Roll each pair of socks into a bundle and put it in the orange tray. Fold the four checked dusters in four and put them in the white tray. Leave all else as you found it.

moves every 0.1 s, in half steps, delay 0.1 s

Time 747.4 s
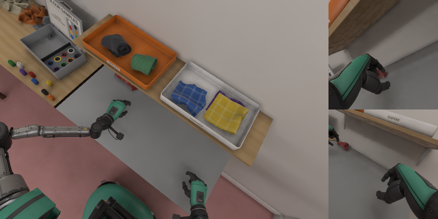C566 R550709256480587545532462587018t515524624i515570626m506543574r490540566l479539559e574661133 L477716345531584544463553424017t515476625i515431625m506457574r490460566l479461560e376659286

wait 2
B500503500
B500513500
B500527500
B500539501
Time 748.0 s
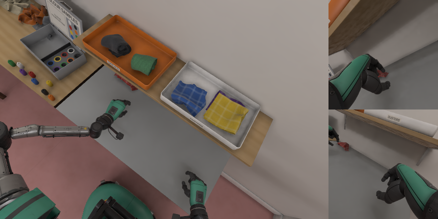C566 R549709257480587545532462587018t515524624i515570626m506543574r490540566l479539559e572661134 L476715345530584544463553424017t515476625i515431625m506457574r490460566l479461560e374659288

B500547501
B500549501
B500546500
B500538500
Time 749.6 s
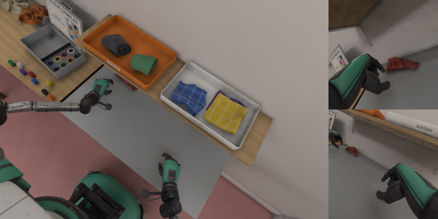C566 R522709276480587545532462587018t515524624i515570626m506543574r490540566l479539559e547661153 L451724380523585547482551416017t515476625i515431625m506457574r490460566l479461560e361665312

L502534562497470495500
L503528561497472495500
L501526550498476497500
L500520539498482497500
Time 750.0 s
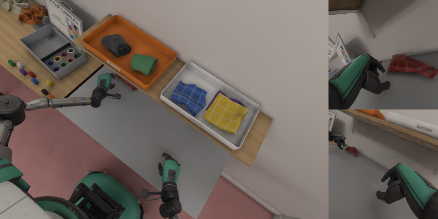C566 R522709276480587545532462587018t515524624i515570626m506543574r490540566l479539559e547661153 L451731396516586548505548412017t515476625i515431625m506457574r490460566l479461560e374669316

L500510522499490498500
hold
hold
hold
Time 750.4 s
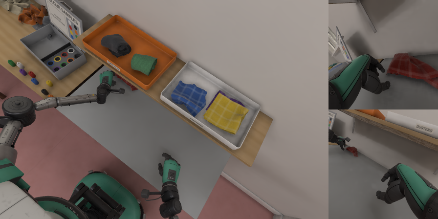C566 R522709276480587545532462587018t515524624i515570626m506543574r490540566l479539559e547661153 L451734401513587548513547413017t515476625i515431625m506457574r490460566l479461560e381672316

L506498498506504501500t500502500i500497500
L513498498511508502500t500506500i500493500
L519496496516510501500
L521496495518512502500
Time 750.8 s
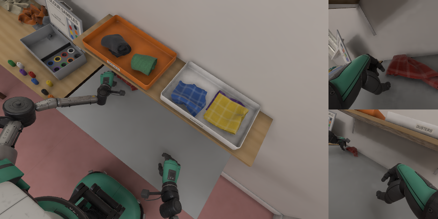C566 R522709276480587545532462587018t515524624i515570626m506543574r490540566l479539559e547661153 L453734401514585551510550414020t515478625i515428625m506457574r490460566l479461560e381672316

L523500494519514504500
L522502497521516502500
L522504497520516501500
L522508497519514499500
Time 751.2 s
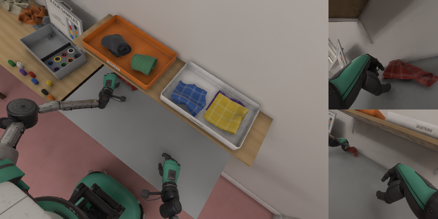C566 R522709276480587545532462587018t515524624i515570626m506543574r490540566l479539559e547661153 L458733401519576563500564423026t515482625i515424625m506457574r490460566l479461560e382675315

L519508496517512500500
L515506497513510501500e511504502
L508502497e507498503
L504498499502502499500
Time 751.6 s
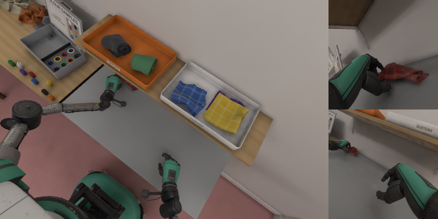C566 R522709276480587545532462587018t515524624i515570626m506543574r490540566l479539559e547661153 L462735400524569569493572431026t515481625i515424625m506457574r490460566l479461560e385677315

L500498500
hold
hold
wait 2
L498498501
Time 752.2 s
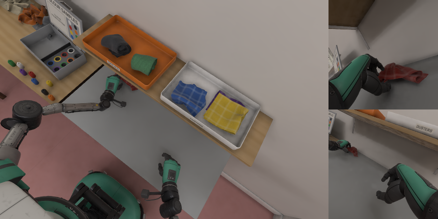C566 R522709276480587545532462587018t515524624i515570626m506543574r490540566l479539559e547661153 L463735400525568569493572431026t515482625i515424625m506457574r490460566l479461560e385677315

hold
hold
hold
L508500509
L516502516501502502500
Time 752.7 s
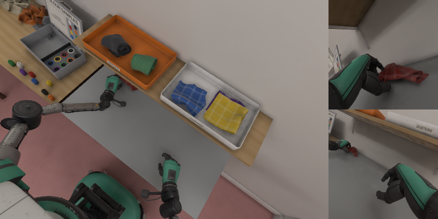C566 R522709276480587545532462587018t515524624i515570626m506543574r490540566l479539559e547661153 L462735400525568569493572431026t515482625i515424625m506457574r490460566l479461560e385677315

L518502519
L515498519
L509494516
L504488512
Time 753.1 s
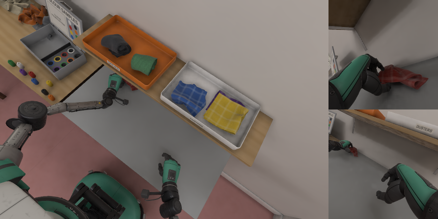C566 R522709276480587545532462587018t515524624i515570626m506543574r490540566l479539559e547661153 L466735404525568569492572431026t515481625i515424625m506457574r490460566l479461560e390678315

L499482513
L495480513
L489480515
L486480515
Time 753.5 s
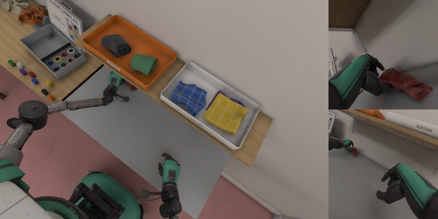C566 R522709276480587545532462587018t515524624i515570626m506543574r490540566l479539559e547661153 L466732407525568569492572431026t515482625i515424625m506457574r490460566l479461560e390677315

L483484514
L482490513
L488494508
hold
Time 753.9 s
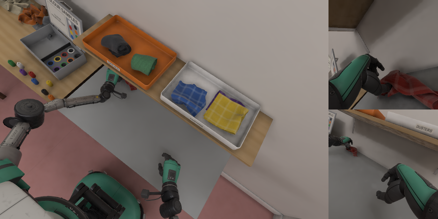C566 R522709276480587545532462587018t515524624i515570626m506543574r490540566l479539559e547661153 L463728410525568569492572431026t515482625i515424625m506457574r490460566l479461560e388675316

hold
hold
hold
L500500507
L499498516499498498500
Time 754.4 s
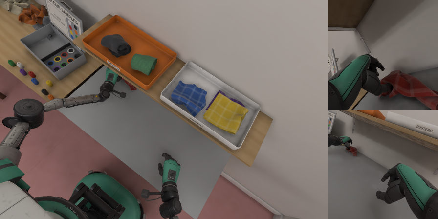C566 R522709276480587545532462587018t515524624i515570626m506543574r490540566l479539559e547661153 L462728411525568569492572431026t515482625i515424625m506457574r490460566l479461560e387675316

L496496519
L492496520500500500500
L489496520
L487496516
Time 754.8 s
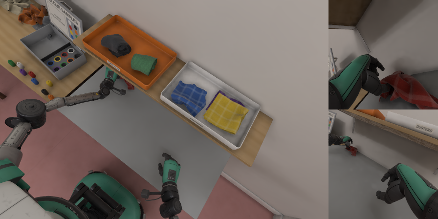C566 R522709276480587545532462587018t515524624i515570626m506543574r490540566l479539559e547661153 L461728415525568569493572431026t515482625i515424625m506457574r490460566l479461560e390675316

hold
L497498502
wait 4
L500502500t500495500i500503500
Lt500494500i500504500
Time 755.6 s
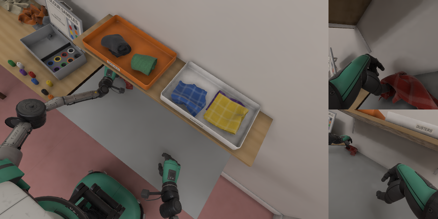C566 R522709276480587545532462587018t515524624i515570626m506543574r490540566l479539559e547661153 L460727417525568569493572431026t515482625i515424625m506457574r490460566l479461560e390675316

L501504497t500494500i500504500e504494502
L501504494t500495500i500504500e502494503
Lt500495500i500504500
L501502497t500496500i500504500
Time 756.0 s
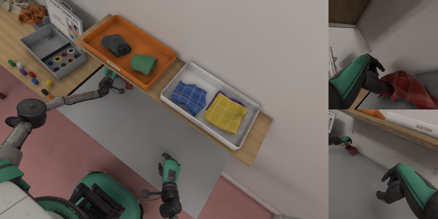C566 R522709276480587545532462587018t515524624i515570626m506543574r490540566l479539559e547661153 L460728417525568569493572431018t515476625i515428625m506457574r490460566l479461560e390675316

L501502497t500495500i500504500
Lt500496500i500504500
L501502497t500496500i500504500
L501504497t500495500i500504500
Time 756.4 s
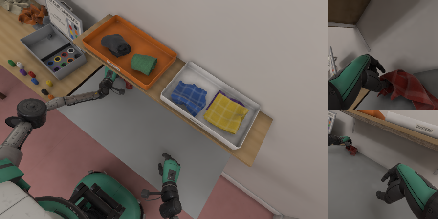C566 R522709276480587545532462587018t515524624i515570626m506543574r490540566l479539559e547661153 L460729416525568569493572431010t515470625i516433625m506457574r490460566l479461560e390675316

L501504497t500495500i500504500
L501502497t500495500i500504500
L501502497t500495500i500505500
L501504497t500495500i500505500
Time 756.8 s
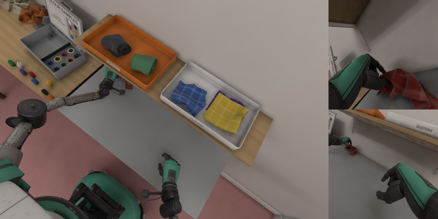C566 R522709276480587545532462587018t515524624i515570626m506543574r490540566l479539559e547661153 L460730415525568569493572431001t515464625i516438625m506457574r490460566l479461560e390675316

Lt499495500i500505500
L499500498t500494500i501505500
Lt500494500i501505500
Lt500494499i501506499
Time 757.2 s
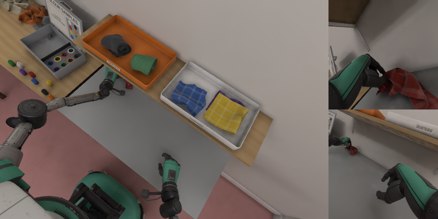C566 R522709276480587545532462587018t515524624i515570626m506543574r490540566l479539559e547661153 L460730415525568569493572431000t515459625i516443626m506457574r490460566l479461560e390676316

Li501508499
Lt500490497i501508497
Lt501478493i503519493m500500498r500499498l500500498
Lt503468487i505528487m500500497r500500497
Lt504465484i507533484m500500497r500500497l501500497
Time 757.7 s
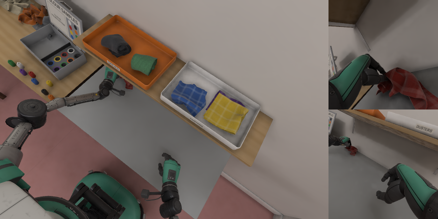C566 R522709276480587545532462587018t515524624i515570626m506543574r490540566l479539559e547661153 L460730415525568569493572431000t515457626i516442627m506456573r490460565l479461559e390676316

Lm500500497r500500497
Lm500500497r500500497l501499498
Lm500500497r500500497l500500498
Lm500500497r500500497l500500498
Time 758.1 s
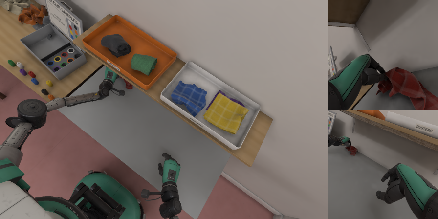C566 R522709276480587545532462587018t515524624i515570626m506543574r490540566l479539559e547661153 L460730415525568569493572431000t515456625i516442627m506456570r490460562l479460556e390676316

L499494496498500501500m500500497l500500498
L500476483494504502500m500500497r500499497l500499498
L502456467490506500500m500500497l500499498
L501440453487508499500m500500497l500499498
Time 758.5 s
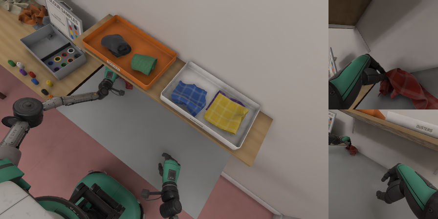C566 R522709276480587545532462587018t515524624i515570626m506543574r490540566l479539559e547661153 L460727412525571566491570429000t515456625i516442627m506456566r490459558l479460553e387674316

L504438439483512500500m500500497r499499499
L505440431484514501500l500499499
L506448425487514502500m500499498r499499499e444458493
L507454419488514501500r500498499e450462491
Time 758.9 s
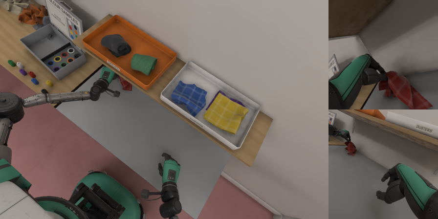C566 R522709276480587545532462587018t515524624i515570626m506543574r490540566l479539559e547661153 L461715398530577556485562423000t515456625i516442627m506455564r490458557l478459551e373665316

L507456419488514501500
L507458419488514501500
L507454419488514501500
L509456418488516501500
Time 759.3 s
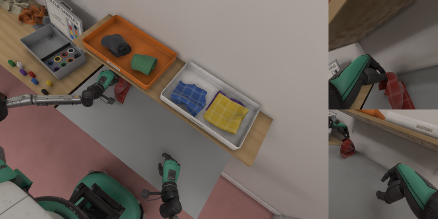C566 R522709276480587545532462587018t515524624i515570626m506543574r490540566l479539559e547661153 L463706380535582546477555420000t515456625i516442627m506454563r490457556l478458551e363658314

L510454420488516501500
L514452422487514502500
L516448425487514502500
L519446429488514501500
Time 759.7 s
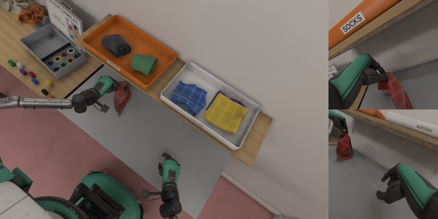C566 R522709276480587545532462587018t515524624i515570626m506543574r490540566l479539559e547661153 L465696362538586535467548418000t515456625i516442627m506454563r490457556l478458551e356654311

L519444429490514502500e493472497
L520444428490514502500e497474499
L521444429490514502500
L521446429488514504500
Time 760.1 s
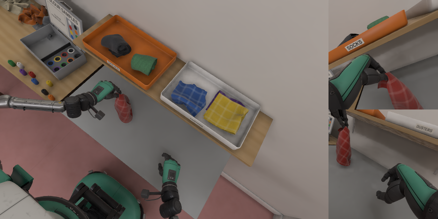C566 R522709276480587545532462587018t515524624i515570626m506543574r490540566l479539559e547662153 L469684346540588524459541419000t515456625i516442627m506454563r490457556l478458551e354649310

L523444431488514504500
L523440435490514502500
L528438442490516502500
L533434446490516502500
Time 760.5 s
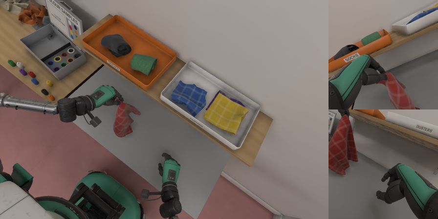C566 R522709276480587545532462587018t515524624i515570626m506543574r490540566l479539559e547662153 L474671331540591513449534421000t515456625i516442627m506454563r490457556l478458551e356645312

L536430451490514502500e539462514
L539430454492514503500
L535432456492514503500
L530444462491512501500
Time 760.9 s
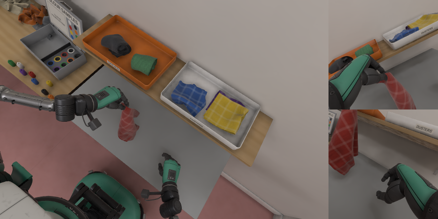C566 R522709276480587545532462587018t515524624i515570626m506543574r490540566l479539559e547661153 L482657320539592503440527425000t515456625i516442627m506454563r490457556l478458551e364638314

L522458472494508502500
L511478488
L502492496499502498500
hold
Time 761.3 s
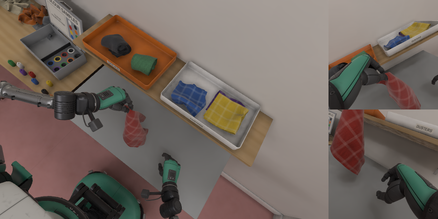C566 R522709276480587545532462587018t515524624i515570626m506543574r490540566l479539559e547661153 L486649315538593497436524427000t515456625i516442627m506454563r490457556l478458551e371634316

L498500501500500500500
hold
L500500500
hold
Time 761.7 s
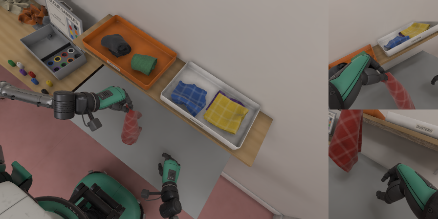C566 R522709276480587545532462587018t515524624i515570626m506543574r490540566l479539559e547661153 L486649315538592497436524427000t515456625i516442627m506454563r490457556l478458551e371634316

hold
hold
hold
hold
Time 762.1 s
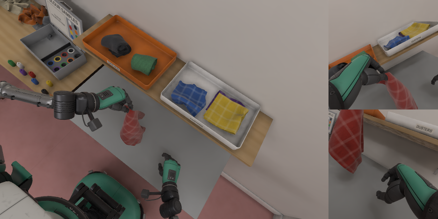C566 R522709276480587545532462587018t515524624i515570626m506543574r490540566l479539559e547661153 L486649315538592497436524427000t515456625i516442627m506454563r490457556l478458551e371634316

hold
hold
hold
hold
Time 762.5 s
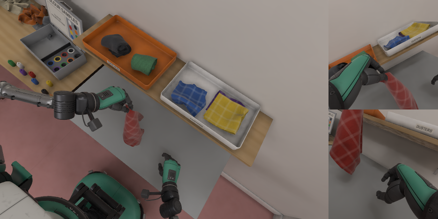C566 R522709276480587545532462587018t515524624i515570626m506543574r490540566l479539559e547661153 L486649315538592497436524427000t515456625i516442627m506454563r490457556l478458551e371634316

hold
hold
hold
hold
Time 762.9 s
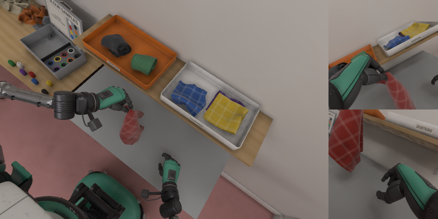C566 R522709276480587545532462587018t515524624i515570626m506543574r490540566l479539559e547661153 L486649315538592497436524427000t515456625i516442627m506454563r490457556l478458551e371634316

hold
hold
hold
hold
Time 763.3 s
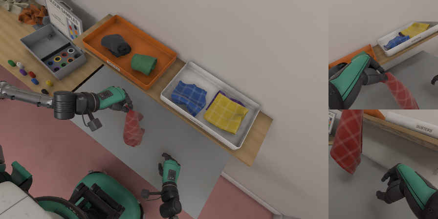C566 R522709276480587545532462587018t515524624i515570626m506543574r490540566l479539559e547661153 L486649315538592497436524427000t515456625i516442627m506454563r490457556l478458551e371634316

hold
hold
hold
hold
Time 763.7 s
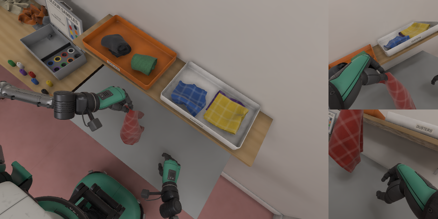C566 R522709276480587545532462587018t515524624i515570626m506543574r490540566l479539559e547661153 L486649315538592497436524427000t515456625i516442627m506454563r490457556l478458551e371634316

hold
hold
hold
hold
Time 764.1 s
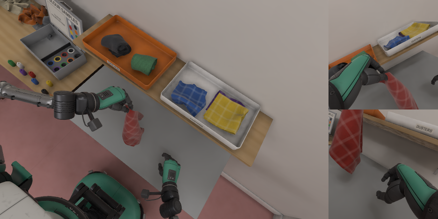C566 R522709276480587545532462587018t515524624i515570626m506543574r490540566l479539559e547661153 L486649315538592497436524427000t515456625i516442627m506454563r490457556l478458551e371634316

hold
hold
hold
hold
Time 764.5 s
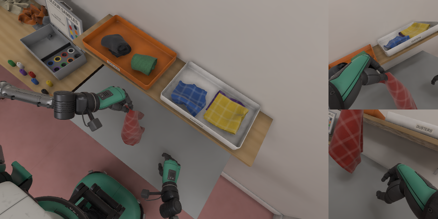C566 R522709276480587545532462587018t515524624i515570626m506543574r490540566l479539559e547661153 L486649315538592497436524427000t515456625i516442627m506454563r490457556l478458551e371634316

hold
hold
hold
hold
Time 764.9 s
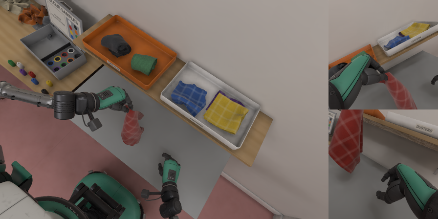C566 R522709276480587545532462587018t515524624i515570626m506543574r490540566l479539559e547661153 L486649315538592497436524427000t515456625i516442627m506454563r490457556l478458551e371634316

hold
hold
hold
hold
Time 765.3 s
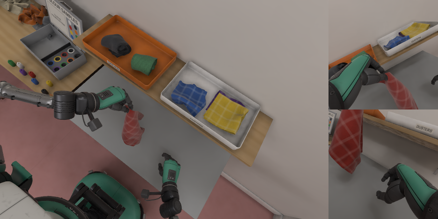C566 R522709276480587545532462587018t515524624i515570626m506543574r490540566l479539559e547661153 L486649315538592497436524427000t515456625i516442627m506454563r490457556l478458551e371634316

hold
hold
hold
hold
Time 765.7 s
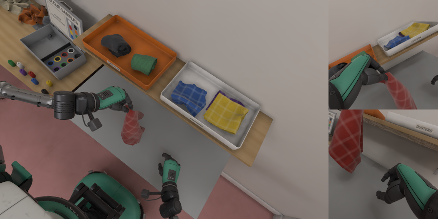C566 R522709276480587545532462587018t515524624i515570626m506543574r490540566l479539559e547661153 L486649315538592497436524427000t515456625i516442627m506454563r490457556l478458551e371634316

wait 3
R498498504501500504500t500501500i500498500 L498500501500508500500
R497496507501500512500 L497500502500516500500
R497494509501500519500 L496500505500524500500
R495494511500500522500 L495500503500528500500
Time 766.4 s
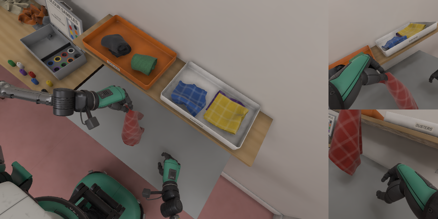C566 R522708277477586545533463587016t515525624i516569626m506543574r490540566l479539559e547662153 L485650315538592495432524431000t515456625i516442627m506454563r490457556l478458551e369635316

R495494513502500523500 L493498505499530498500
R495494513502500523500 L493498505499530498500
R494496512502500523500 L495500503500530500500
R494494512503500522500 L496498505500530500500
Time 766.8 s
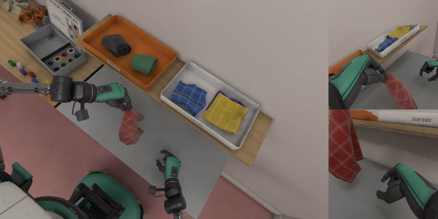C566 R520707280461579546540469587016t515525624i516568626m506543574r490540566l479539559e548663155 L484649316536592486417524449000t515456625i516442627m506454563r490457556l478458551e366638315

R496494512503500522500 L495498503500532500500e498508501
R495494513502500523500 L495498503499532498500
R494496512502500523500 L495500503499530498500
R494496512500500522500 L495500503500530500500
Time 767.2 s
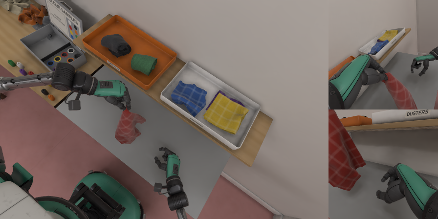C566 R519705283449572548544474586016t515525624i516568626m506543574r490540566l479539559e548664157 L483649316532592479409524467000t514456625i516442627m506454563r490457556l478458551e366640315

R496494512500500522500 L495500503500532500500
R494494512502500523500 L495498503500532500500
R494496512502500523500 L495500503500530500500e519502506
R494496512502500523500 L495500503500530500500
